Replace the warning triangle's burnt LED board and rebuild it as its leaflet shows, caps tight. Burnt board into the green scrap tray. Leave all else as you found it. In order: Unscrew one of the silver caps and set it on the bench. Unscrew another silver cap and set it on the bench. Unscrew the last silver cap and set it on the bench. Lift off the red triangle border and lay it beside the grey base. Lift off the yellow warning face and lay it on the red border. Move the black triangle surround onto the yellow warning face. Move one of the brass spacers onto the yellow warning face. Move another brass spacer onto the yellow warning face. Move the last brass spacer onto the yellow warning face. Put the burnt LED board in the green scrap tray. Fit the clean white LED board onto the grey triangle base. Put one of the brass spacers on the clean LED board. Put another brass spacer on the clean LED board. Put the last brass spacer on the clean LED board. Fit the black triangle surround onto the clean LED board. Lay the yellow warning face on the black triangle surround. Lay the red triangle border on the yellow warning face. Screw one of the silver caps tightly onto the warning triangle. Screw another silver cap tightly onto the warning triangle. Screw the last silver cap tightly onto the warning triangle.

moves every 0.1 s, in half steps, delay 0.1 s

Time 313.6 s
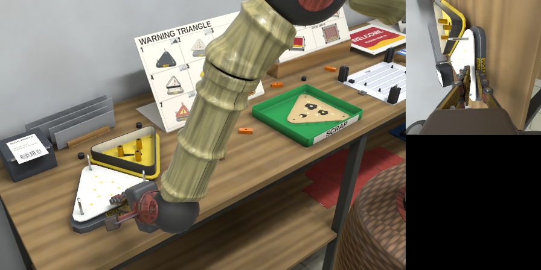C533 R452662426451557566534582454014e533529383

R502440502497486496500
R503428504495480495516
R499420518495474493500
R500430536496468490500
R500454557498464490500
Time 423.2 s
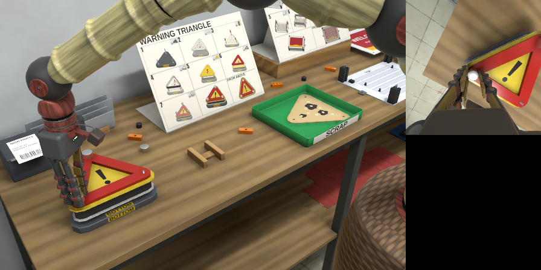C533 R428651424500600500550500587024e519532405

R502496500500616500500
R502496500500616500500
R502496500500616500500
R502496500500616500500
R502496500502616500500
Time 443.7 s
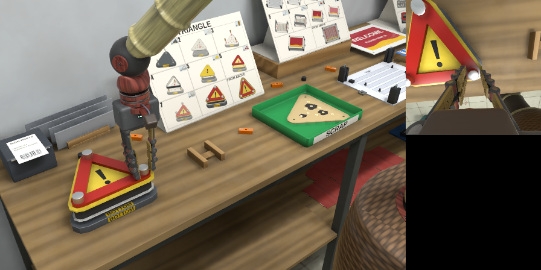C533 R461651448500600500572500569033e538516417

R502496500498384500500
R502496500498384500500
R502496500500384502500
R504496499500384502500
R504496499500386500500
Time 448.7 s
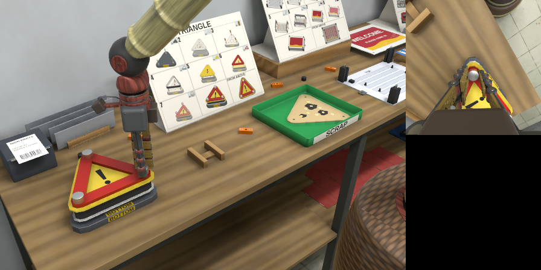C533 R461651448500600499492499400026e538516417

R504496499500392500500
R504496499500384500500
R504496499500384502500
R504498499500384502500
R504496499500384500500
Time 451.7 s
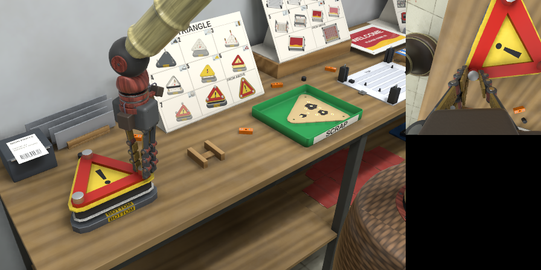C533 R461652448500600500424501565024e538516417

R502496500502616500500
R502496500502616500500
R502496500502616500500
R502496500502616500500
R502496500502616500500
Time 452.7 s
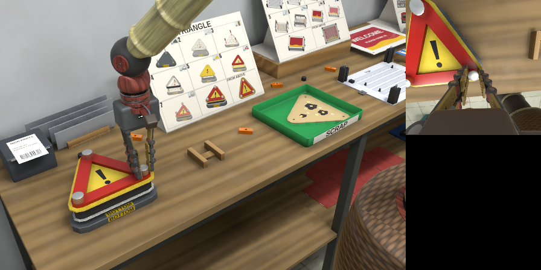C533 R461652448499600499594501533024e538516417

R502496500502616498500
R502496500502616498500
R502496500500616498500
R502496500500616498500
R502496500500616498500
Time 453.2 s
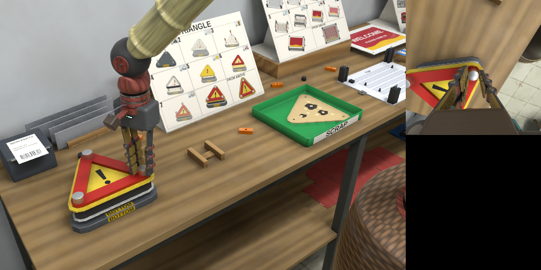C533 R461652448499600500576501435024e538516417

R502496500500616498510
R502496500500616498509
R502496500500600498500
R502496500498522500500
R502496500498438500500
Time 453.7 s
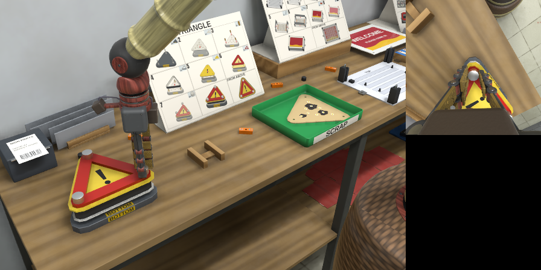C533 R461652448500600500492500400028e538516417

R504496499500394500500
R504496499500384500500
R504496499500384500500
R504496499498384500500
R504496499498384500500
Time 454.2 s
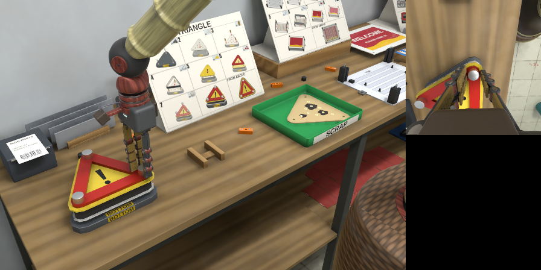C533 R461652448500600500576500435033e537516417

R502498500500384502500
R502496500500384502500
R504496499500384500500
R504496499500384500500
R502498500498384500500
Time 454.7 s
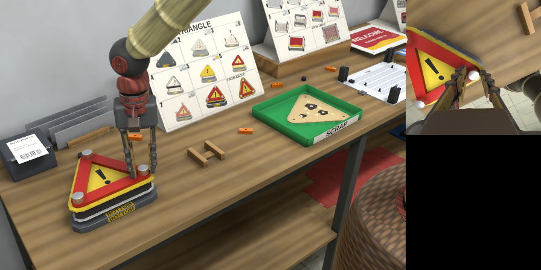C533 R461652448500600500597500524033e538516417

R502496500498386500500
R502496502500386500500
R504496499500384502500
R504496499500384502500
R504496499500384500500
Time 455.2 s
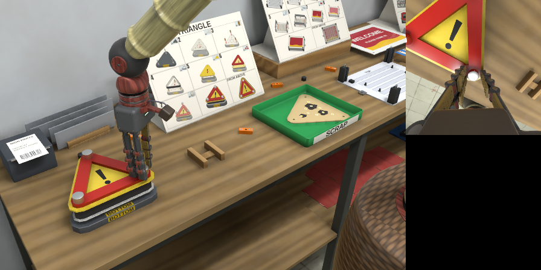C533 R461652448500600500518500598033e538516417

R502496500500384500500
R502496500500384500500
R502496500500384502500
R502496500498384502500
R504496499498386500500
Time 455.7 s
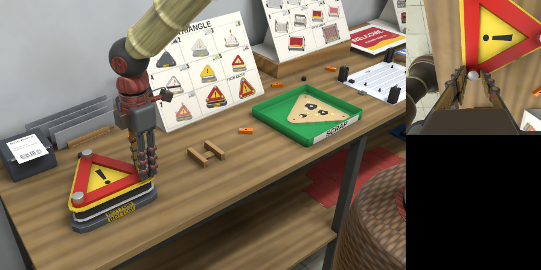C533 R461652448500600500423500564033e538516417

R504496499500386500500
R502496500500384502484
R502496500500384502500
R504496499500392500500
R504496499500430500500
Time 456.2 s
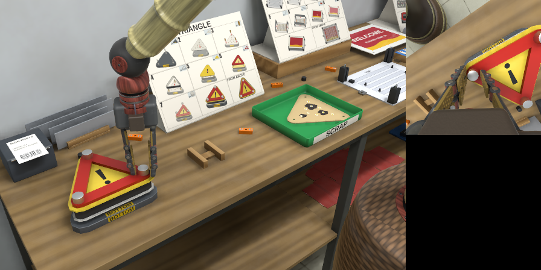C533 R461652448500600500406500466033e538517417

hold
hold
hold
hold
hold
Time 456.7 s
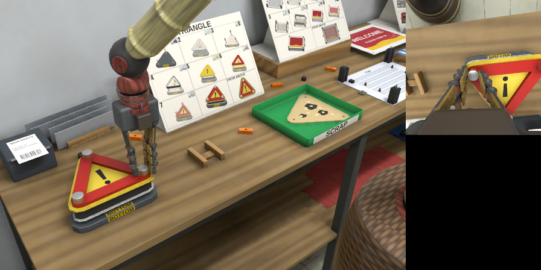C533 R461652448500600500415500448024e538516417

hold
R504496499500500500504
hold
hold
hold
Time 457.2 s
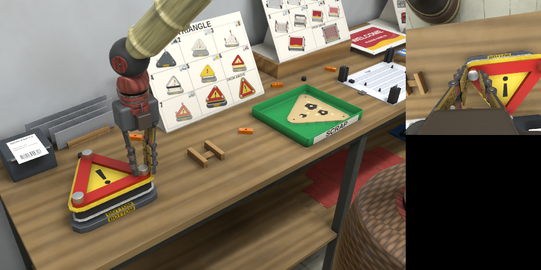C533 R461652448500600500415500448024e538516417

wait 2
R504496499500530500500
R504496499500562500500
R504496499500576500500
R504496499500576500500
R504496499500576500500
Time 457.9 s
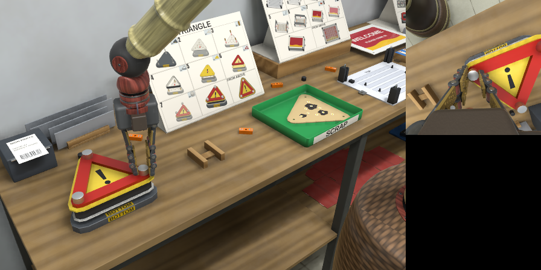C533 R461652448500600500401500487024e538516417

R504496499500578500500
R504496499500578498500
R504496499500576498500
R504496499500576498500
R504496499500576498500
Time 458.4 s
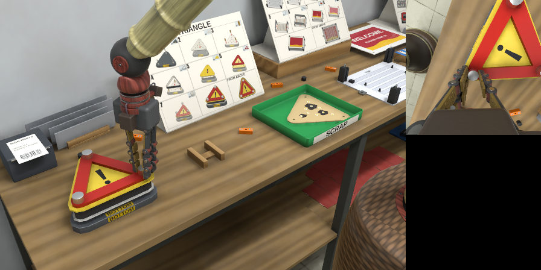C533 R461652448499600500416500554024e538516417

R504496499500578498500
R504496499500578498500
R502496500500576498500
R502496500500576500500
R502496500500576500500
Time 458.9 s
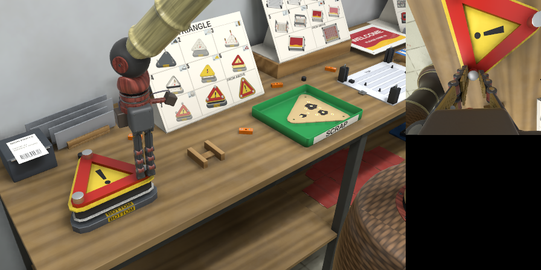C533 R461652448500600500464500593024e538516417

R502496500500578500500
R502496500500578500500
R502496500500576500500
R502496500500576500500
R502496500500578500500
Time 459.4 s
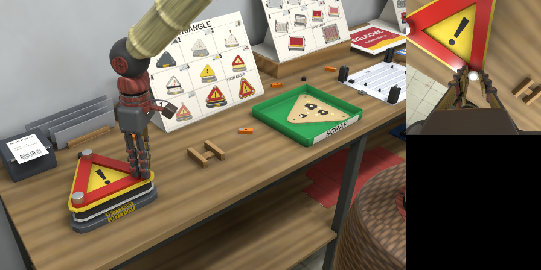C533 R462652448500600500532500595024e538516417

R502496500500578500500
R502496500500576500500
R502496500500576500500
R502496500500578500500
R502496500500578500500
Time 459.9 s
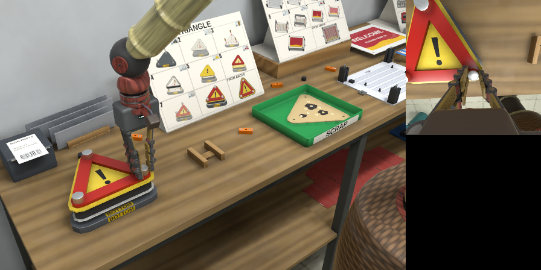C533 R462652448500600500589500546024e538517417

R502496502500574500500
R502496502500558500500
R502496500500540500500
R502496500500528502500
R502496500500526502500
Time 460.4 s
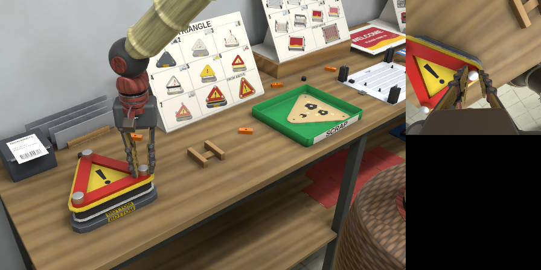C533 R462652448501600500600499497024e537517417

R502496502500526502500
R502496502500528502500
R502496502500528502500
R502496502500526500500
R502496502502526500500
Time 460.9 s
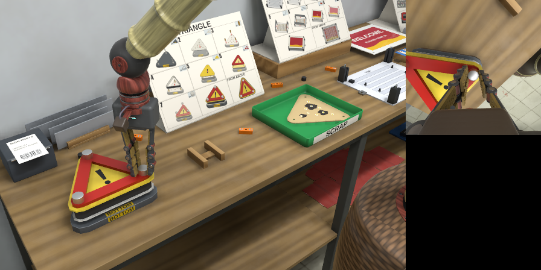C533 R461652448500600499597500474024e538517417

R502496500500494500500
hold
hold
hold
hold
R502496500500498502514
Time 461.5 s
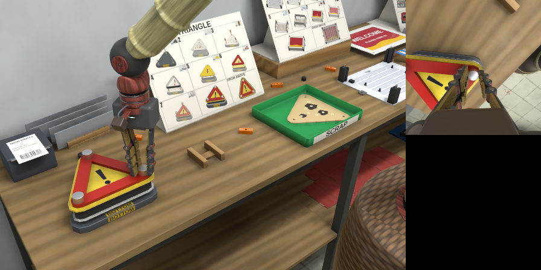C533 R461652448500600499597500474024e538517417

hold
hold
R502496500502498500500
hold
hold
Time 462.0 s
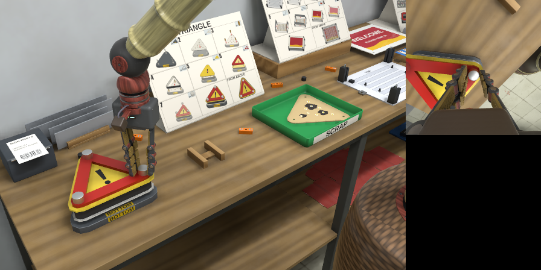C533 R461652448500600500597500475037e537517417

hold
hold
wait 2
R504482499
R504464499
R506438499500494502500
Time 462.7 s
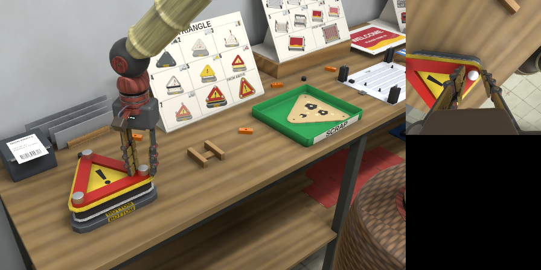C533 R461650448500600500597500475038e539515416

R512422498500482500522
R523418492500454500500
R534428488498428500500
R544442484498410500500
R546450484500404500500
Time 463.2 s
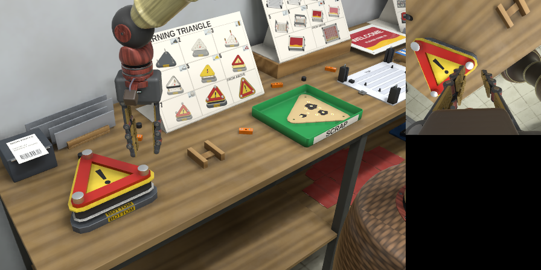C533 R465634446499600500600501505038e547506413

R548456482500402500500
R546456482500402500500
R542460485500412498500
R534466488500426498500
R525476492500448500500
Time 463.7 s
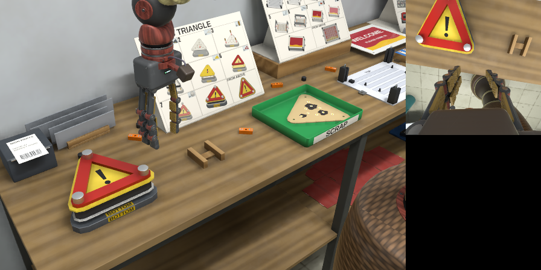C533 R477623442499600499561501579060e559496409

R517484495500466500500
hold
hold
R504498499500500500500
R504496499
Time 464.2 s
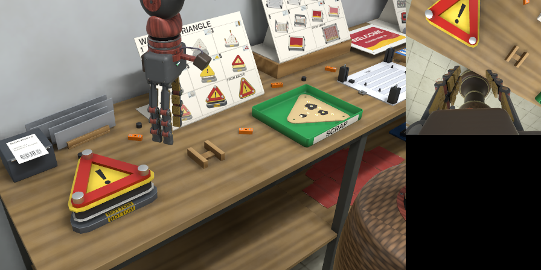C533 R480619441499600499537501593060e563494407

hold
hold
hold
hold
hold
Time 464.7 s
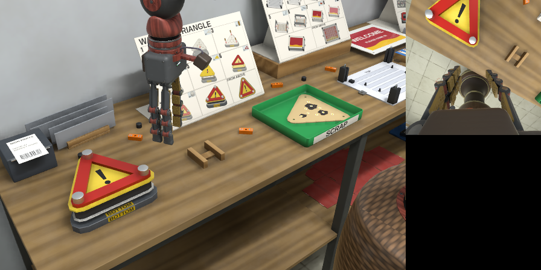C533 R480619441499600499537501593060e563494407

hold
hold
hold
hold
hold
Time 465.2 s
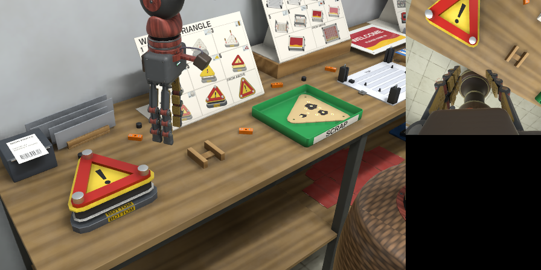C533 R480619441499600499537501593060e563494407

done
